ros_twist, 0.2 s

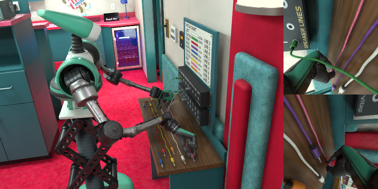R 534 -351 822, 0 -72 -70, 100 -1 0, 1, tips 15 35 124, 16 58 126, 6 44 68, -10 41 59, -21 40 54. L 543 261 821, 2 72 -69, -100 2 0, 1, tips 15 -35 124, 16 -59 126, 7 -44 69, -10 -40 61, -21 -39 55. Base. Camera 217 -1347 1638, 8 91 -41, 99 -13 -8

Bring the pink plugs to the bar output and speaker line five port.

right_twist: {linear: {x: 0.000, y: -0.001, z: 0.085}, angular: {x: 0.00, y: 0.00, z: 0.00}}
right_gripper: {position: 0.000}
right_thumb: {thumb_x: -0.004, thumb_y: -0.030, thumb_z: 0.010}
right_index: {index_x: -0.007, index_y: 0.031, index_z: 0.010}
right_middle: {middle_x: -0.001, middle_y: 0.001, middle_z: -0.009}
right_ring: {ring_x: 0.000, ring_y: 0.002, ring_z: -0.007}
right_little: {little_x: -0.001, little_y: 0.001, little_z: -0.005}
left_twist: {linear: {x: 0.000, y: -0.001, z: 0.084}, angular: {x: 0.00, y: 0.00, z: 0.00}}
left_gripper: {position: 0.000}
left_thumb: {thumb_x: 0.000, thumb_y: 0.026, thumb_z: 0.008}
left_index: {index_x: -0.003, index_y: -0.029, index_z: 0.011}
left_middle: {middle_x: 0.000, middle_y: 0.000, middle_z: -0.005}
left_ring: {ring_x: 0.000, ring_y: -0.002, ring_z: -0.006}
left_little: {little_x: 0.000, little_y: -0.005, little_z: -0.005}
cmd_vel: {linear: {x: 0.000, y: 0.000}, angular: {z: 0.00}}
